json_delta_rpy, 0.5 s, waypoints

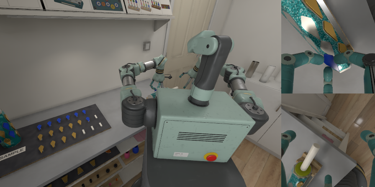R 723 -211 136, 29 25 -93, -71 -59 -38, 137, tips 0 -77 147, 66 38 147, -66 38 146. L 569 67 129, -1 1 -100, -83 -56 0, 21, tips 0 20 132, 15 -9 132, -15 -9 133. Base. Camera -335 196 659, 84 0 -54, 3 -100 5

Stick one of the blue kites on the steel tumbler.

{"right": {"position": {"x": 1.0, "y": -2.7, "z": 0.7}, "rotation": {"roll": -0.3, "pitch": -0.2, "yaw": -0.1}, "grip": 0.97, "index": {"index_x": -0.4, "index_y": -0.2, "index_z": -0.5}, "middle": {"middle_x": -0.8, "middle_y": 0.6, "middle_z": 0.7}}, "left": {"position": {"x": 7.8, "y": -15.7, "z": -8.3}, "rotation": {"roll": -0.1, "pitch": -0.4, "yaw": -3.5}, "grip": 0.04, "thumb": {"thumb_x": 0.0, "thumb_y": -5.0, "thumb_z": -2.9}, "index": {"index_x": -2.0, "index_y": 4.0, "index_z": -2.0}, "middle": {"middle_x": 1.0, "middle_y": 3.0, "middle_z": -1.0}}, "base": {"forward": 0.2, "left": 0.1, "turn_left": 0.0}}
